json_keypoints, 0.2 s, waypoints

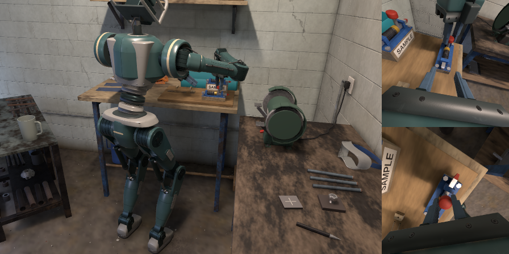R 492 -244 923, 1 0 -100, -48 -88 -1, 28. L 438 -102 939, 28 -76 -59, -93 -36 1, 44. Base. Camera -1097 -914 1424, 80 43 -41, 49 -87 2
{"right": {"points": [490.9, -245.0, 1042.6, 503.5, -223.3, 922.8, 480.3, -265.6, 922.4]}, "left": {"points": [404.0, -11.4, 1009.6, 407.6, -113.6, 939.1, 467.9, -90.7, 938.5]}, "base": [0.0, 0.0, 0.000]}

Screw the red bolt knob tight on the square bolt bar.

{"right": {"points": [490.2, -245.4, 1042.6, 509.4, -232.6, 923.0, 474.5, -256.3, 922.3]}, "left": {"points": [404.1, -11.3, 1009.6, 407.7, -113.5, 939.0, 468.0, -90.7, 938.4]}, "base": [0.0, 0.1, 0.000]}
